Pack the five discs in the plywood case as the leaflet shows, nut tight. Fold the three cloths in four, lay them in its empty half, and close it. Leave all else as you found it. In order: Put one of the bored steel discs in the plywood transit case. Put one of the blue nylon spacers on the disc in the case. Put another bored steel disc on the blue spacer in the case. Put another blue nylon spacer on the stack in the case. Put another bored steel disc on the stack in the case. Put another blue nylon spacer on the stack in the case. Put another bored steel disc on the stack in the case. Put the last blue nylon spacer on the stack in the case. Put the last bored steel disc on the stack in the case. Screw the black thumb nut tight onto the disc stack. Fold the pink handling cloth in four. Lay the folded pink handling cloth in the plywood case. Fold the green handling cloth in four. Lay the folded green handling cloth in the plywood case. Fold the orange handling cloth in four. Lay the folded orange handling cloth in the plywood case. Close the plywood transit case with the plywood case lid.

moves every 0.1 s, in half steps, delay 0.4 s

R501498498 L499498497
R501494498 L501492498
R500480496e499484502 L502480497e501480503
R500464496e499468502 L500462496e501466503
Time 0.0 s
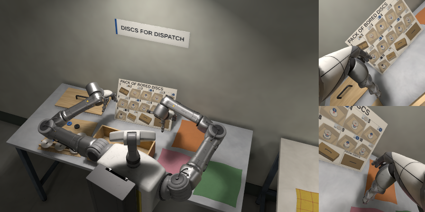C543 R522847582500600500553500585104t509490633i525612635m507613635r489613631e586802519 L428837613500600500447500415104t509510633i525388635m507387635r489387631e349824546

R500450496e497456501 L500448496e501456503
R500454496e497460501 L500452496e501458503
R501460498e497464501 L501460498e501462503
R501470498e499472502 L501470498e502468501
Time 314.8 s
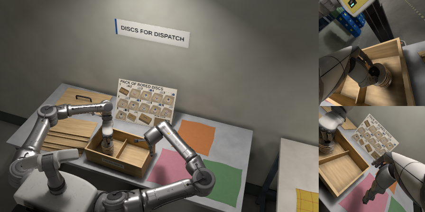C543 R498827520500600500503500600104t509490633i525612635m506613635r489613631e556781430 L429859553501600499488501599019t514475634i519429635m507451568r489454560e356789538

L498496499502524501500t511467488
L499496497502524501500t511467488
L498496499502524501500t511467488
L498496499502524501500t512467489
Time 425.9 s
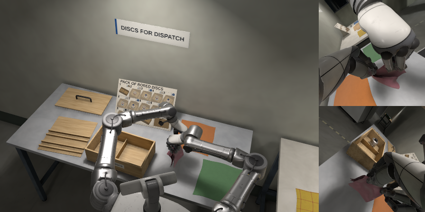C543 R531841522505599511407500537000t517539635i524554635m507555637r489551632e620784453 L541842540496599488407500537000t518452634i528442637m506440632r489446631e448777511

R459448491t504533486 L460448489t503473487
R455444490t504533486 L455444490t503473487
R453448494t504533486 L453446494t503473487e466470492
R449456496t504533486 L449454496t503473487
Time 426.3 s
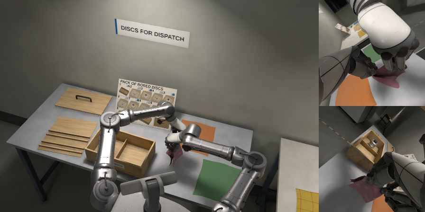C543 R527836522504599511407500537000t517539635i524554635m507555637r489551632e618781455 L537836539496599489407500537000t518452634i528442637m506440632r489446631e443774511

R445466496t504533486 L445464496t503473487
R438474499t504533486 L440474500t503473487
R434480503502500501500t504533486e449486528 L436482503t503473487
R431488504t504533486 L431488504t503473487
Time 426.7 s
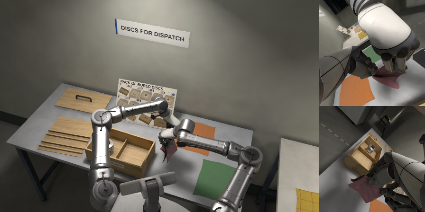C543 R517825521504599512407500537000t517539635i524554635m507555637r489551632e612775458 L527825537496599489407500537000t518452634i528442637m506440632r489446631e433768509

R431494504t504533486 L430494506t503473487
R431498504t504533486 L428496505t503473487e459502488
R430496506t504533486 L430496506t503473487e459496483
R428496505t504533486 L430496506t503473487e461500484
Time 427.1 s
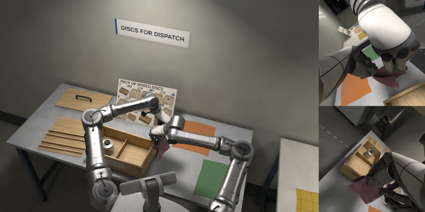C543 R503821521504599512407500537000t517539635i524554635m507555637r489551632e602772464 L513821538496599489407501537000t518452634i528442637m506440632r489446631e422766506

R430498506t504533486 L430498506t503473487e462504485
R432500507t504533486 L429500508t503473487e463504484
R432504510t504533486 L432504510t503473487e469508487
R433510512t504533486 L433510512t503473487e474510490
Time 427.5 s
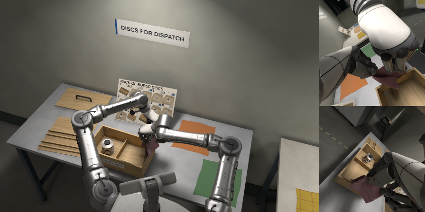C543 R488821523504599511407500537000t517539635i524554635m507555637r489551632e588772469 L498821540496599489407501537000t518452634i528442637m506440632r489446631e411765502

R434514515t504533486 L434514515t503473487e475510488
R435520516t504533486 L435520516t503473487e480512491
R437524517t504533486 L439524518t503473487
R442528517t504533486 L442528517t503473487
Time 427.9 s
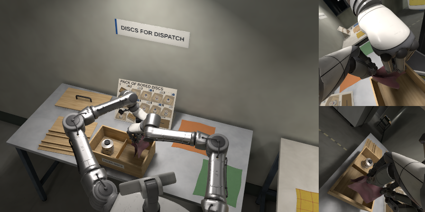C543 R473822525504599511407500537000t517539635i524554635m507555637r489551632e574772473 L482822542496599489407501537000t518452634i528442637m506440632r489446631e403766497

R447532516t504533486 L447532516500500500500t503473487
R455540514t504533486 L455540514t503473487
R467540509t504533486 L466540511t503473487
R481532505t504533486e466514499 L478532506t503473487
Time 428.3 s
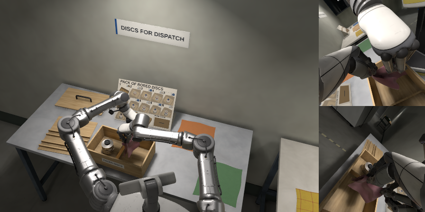C543 R459828529504599511407500537000t517539635i524554635m507555637r489551632e559776474 L469828546496599488407501537000t518452634i528442637m506440632r489446631e398769495

R490520501t504533486e475502499 L488518500t503473487
Rt504533486e487498499 L497504498t503473487
Rt504533486 Lt503473487
Rt504533486 Lt503473487
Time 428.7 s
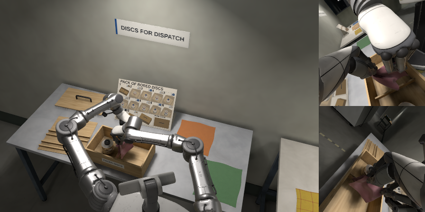C543 R451836532504599511407500537000t517539635i524554635m507555637r489551632e549780474 L461836549497599488407501537000t518452634i528442637m506440632r489446631e396773494

Rt504533486 Lt503473487
R501498498t504533486 Lt503473487
Rt504533486 L502498497t503473487
Rt504533486 L505498496t503473487
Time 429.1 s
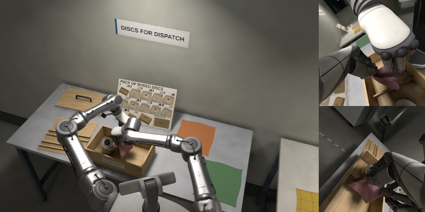C543 R450837532504599512407499537000t517539635i524554635m507555637r489551632e549780474 L460837549496599488407501537000t518452634i528442637m506440632r489446631e396773494

Rt504533486 Lt503473487
Rt504533486 Lt503473487
Rt504533486 Lt503473487
Rt504533486 Lt503473487
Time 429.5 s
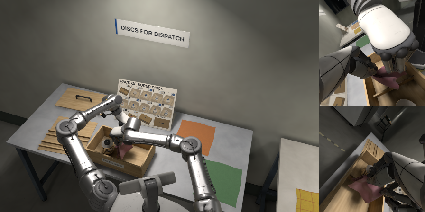C543 R450837533504599512407499537000t517539635i524554635m507555637r489551632e548780474 L460837549496599488407501537000t518452634i528442637m506440632r489446631e396773494

Rt504533486 Lt503473487
Rt504533486 Lt503473487
Rt504533486 Lt503473487
Rt504533486 Lt503473487
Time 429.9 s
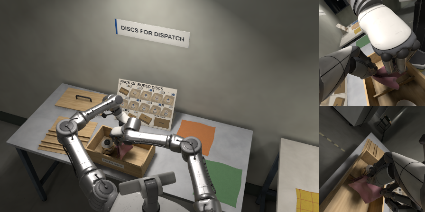C543 R450837533504599512407499537000t517539635i524554635m507555637r489551632e548780474 L460837549496599488407501537000t518452634i528442637m506440632r489446631e396773495

Rt504533486 Lt503473487
Rt504533486 Lt503473487
Rt504533486 Lt503473487
Rt504533486 Lt503473487
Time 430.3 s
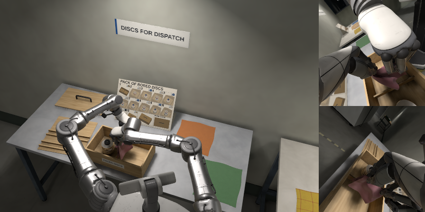C543 R450837533504599512407499537000t517539635i524554635m507555637r489551632e548780474 L460837549496599488407501537000t518452634i528442637m506440632r489446631e396773495

Rt504533486 Lt503473487
Rt504533486 Lt503473487
Rt504533486 Lt503473487
Rt504533486 Lt503473487
Rt504533486 Lt503473487
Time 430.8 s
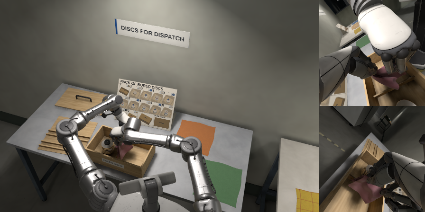C543 R450837533504599512407499537000t517539635i524554635m507555637r489551632e548780474 L460837549496599488407501537000t518452634i528442637m506440632r489446631e396773495

Rt504533486 Lt503473487
Rt504533486 Lt503473487
Rt504533486 Lt503473487
Rt504533486 Lt503473487
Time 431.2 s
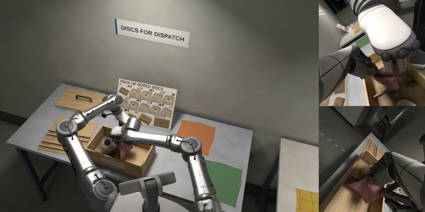C543 R450837533504599512407499537000t517539635i524554635m507555637r489551632e548780474 L460837549496599488407501537000t518452634i528442637m506440632r489446631e396773495

Rt504533486 Lt503473487
Rt504533486 Lt503473487
Rt504533486 Lt503473487
Rt504533486 Lt503473487
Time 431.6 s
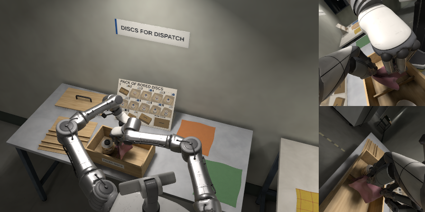C543 R450837533504599512407499537000t517539635i524554635m507555637r489551632e548780474 L460837549496599488407501537000t518452634i528442637m506440632r489446631e396773495

Rt504533486 Lt503473487
Rt504533486 Lt503473487
Rt504533486 Lt503473487
Rt504533486 Lt503473487
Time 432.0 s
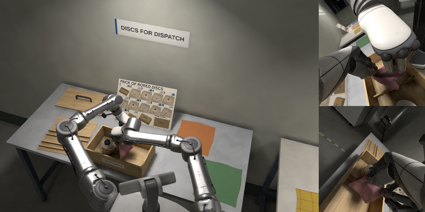C543 R450837533504599512407499537000t517539635i524554635m507555637r489551632e548780474 L460837549496599488407501537000t518452634i528442637m506440632r489446631e396773495

Rt504533486 Lt503473487
Rt504533486 Lt503473487
Rt504533486 Lt503473487
Rt504533486 Lt503473487
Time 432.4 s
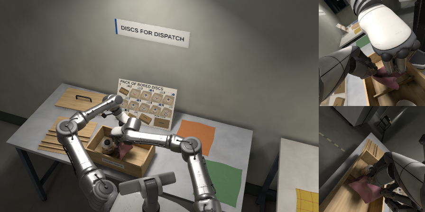C543 R450837533504599512407499537000t517539635i524554635m507555637r489551632e548780474 L460837549496599488407501537000t518452634i528442637m506440632r489446631e396773495

Rt504533486 Lt503473487
Rt504533486 Lt503473487
Rt504533486 Lt503473487
Rt504533486 Lt503473487
